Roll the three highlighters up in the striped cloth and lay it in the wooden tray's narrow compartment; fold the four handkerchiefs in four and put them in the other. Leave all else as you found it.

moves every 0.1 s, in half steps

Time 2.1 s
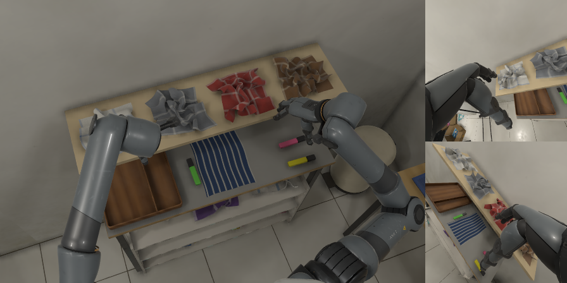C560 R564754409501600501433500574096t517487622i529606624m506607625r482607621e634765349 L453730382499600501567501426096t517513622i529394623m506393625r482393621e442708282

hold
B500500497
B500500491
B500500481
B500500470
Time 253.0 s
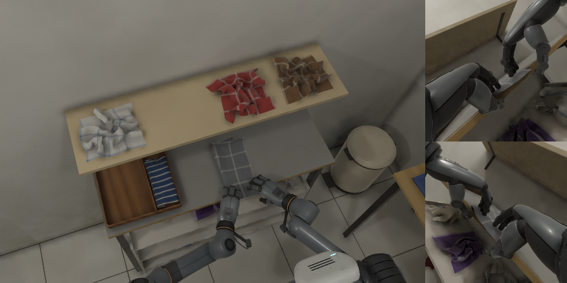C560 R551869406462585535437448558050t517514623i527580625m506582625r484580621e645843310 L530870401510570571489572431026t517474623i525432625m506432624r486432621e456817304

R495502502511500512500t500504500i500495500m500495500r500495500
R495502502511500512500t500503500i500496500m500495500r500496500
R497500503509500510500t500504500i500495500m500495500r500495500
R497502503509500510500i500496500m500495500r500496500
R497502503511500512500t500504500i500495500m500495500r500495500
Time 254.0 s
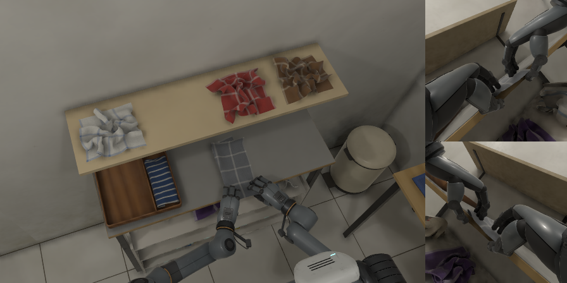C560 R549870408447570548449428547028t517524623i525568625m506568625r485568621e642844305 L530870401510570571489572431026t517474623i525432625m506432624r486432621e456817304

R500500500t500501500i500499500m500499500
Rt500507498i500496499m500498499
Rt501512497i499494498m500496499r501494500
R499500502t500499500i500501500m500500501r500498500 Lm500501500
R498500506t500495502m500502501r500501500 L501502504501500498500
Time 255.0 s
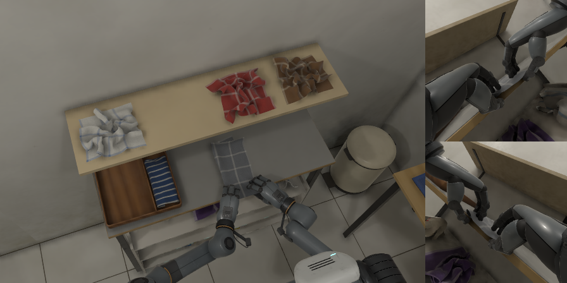C560 R548869409447570548448429548019t517530623i525566625m506566624r486563621e641844307 L529869401511570570490571430021t517472623i525435624m506434624r486436621e456817304

R503492499499500497500t500499500i500498499m500499500r500498500 L501494498t500497500i500502500m500503500r500501500
R503492499497500497500t500504499i500495499m500497500r500496500 L501492498497500501500t500498500i500502500m500501500r500503500
R503494499t500499501i500499501r500500499 L499492497t500492498i500506498m500503499r500503500
R502494501499500497500t500501500i500501500m500500499r500498500 L498494499498500499500t501484495i499510497m500505498r500504500
R500494500t501507498i500497499m500498499r500498500 L498494499498500499500t501484495i499509497
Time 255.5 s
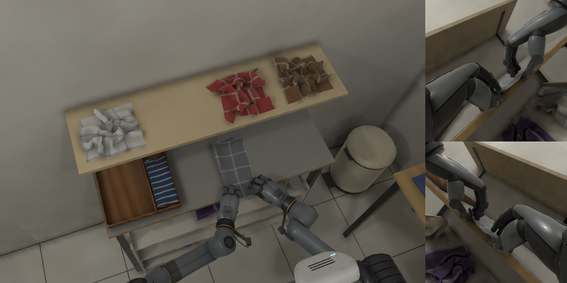C560 R549867409449572547447431549014t517533623i525563624m506563624r486560621e642844307 L529868401511572568490569429005t518463621i524444622m506439623r486441621e455816304

R500494500t500502500i500496500m500496500r500499500 L499492502497500501500t501491497i500504499r500502500
R500496500498500499500t500502500i500497500m500499501r500498500 L499494504t500498500i500499501m500500501r500502500
R502496501t499497502i500501501 L499494504t499502501i500497502m500498502
R502496501499500497500t499499501i500500501m500499500r500498500 L497496501498500499500i500498501m500499501r500502500
Rt500503499i500497499r500496500 L497496501t499500500i500500501m500501500r500502500
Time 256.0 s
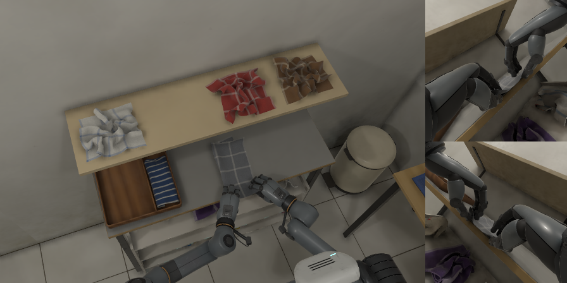C560 R549866409450574546446432550010t517534624i525560625m506561624r486557621e643844307 L529866401511574567490568427005t518463622i524443624m506439624r487443621e454815303

R500498500498500499500t500502500i500498500m500498500r500497500 Li500501500
R500498500498500499500t500505500i499494500m500495500r500495500 L498498499499500502500m500501500
Rt500503500i500497500r500495500 Lt500498500i500501500r500501500
Rt500504500i499494500m500495500r500494500 Lm500501500
Rt500504500i499494500m500495500r500495500 L500500500498500499500
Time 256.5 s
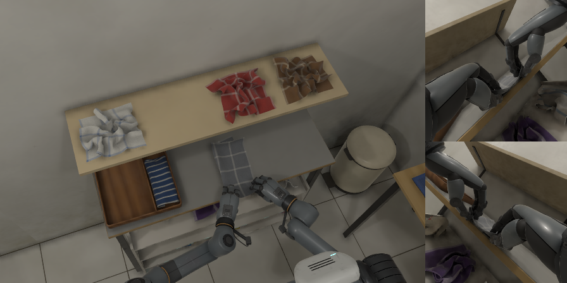C560 R549866409450574545446433550000t517538624i524555625m506555625r487550621e643844307 L529866401510574566489567427004t518462622i524444624m506440624r487445621e454814303

Rm500495500 Li500501499r500501500
Rt500506500i499493499m500494500 Lt500498499m500501500
Rt500503499m500494499 Li500501500r500501500
Rt501511497i499493498m500496498
Rt502520494i499489496m500494497
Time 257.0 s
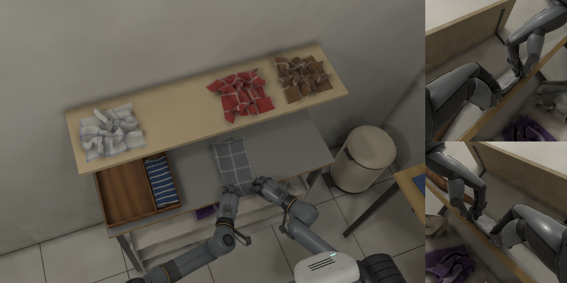C560 R549866409450574545446433550000t516536625i524551625m506551625r487548621e643844307 L529866401510574566489567426002t518462622i524445624m506442624r487446621e453814303

Rt503527490i499486494m500493496
Rt503526490
hold
Ri499486494
Rt502517494i499490496m500496498
R500496500t501510497i499493498m500498499 L500496500
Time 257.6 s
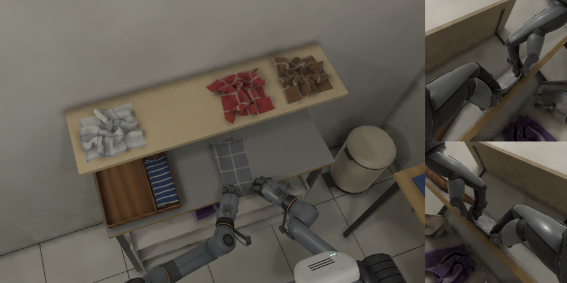C560 R549866409450574545445433550000t516540624i524552625m506550625r487548621e643844307 L529866401510574566489567426002t518462622i524445624m506442624r487446621e454814303

R500488500t501511497 L500488500
R503480499t501512496i499492497m500497498 L501480498
R503474497t502514495i499492497 L501476496t500497499i500501499m500501500
R502472494t502515495i499491497m500496498 L501472496t500496499i500502499
R502472494t502516495 L501472496e490484503
